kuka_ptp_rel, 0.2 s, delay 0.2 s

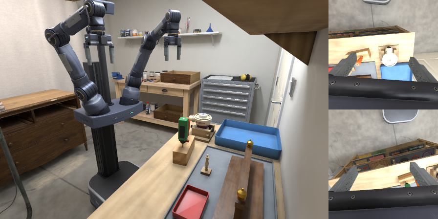R joints -13 3 4 74 -20 108 12, 367 -251 485, 0 0 -100, 0 100 0, 110. L joints -25 33 -3 40 -19 114 16, 503 144 485, 0 0 -100, 0 100 0, 110. Torso joints 581. Base. Camera 1144 -727 542, -60 73 -33, 78 63 -1

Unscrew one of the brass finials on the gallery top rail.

L: PTP_REL {A1 0.00, A2 -0.06, A3 0.00, A4 0.07, A5 0.00, A6 -0.02, A7 0.01}
SET_base({forward 38.1, left -36.3, turn_left 1.23})
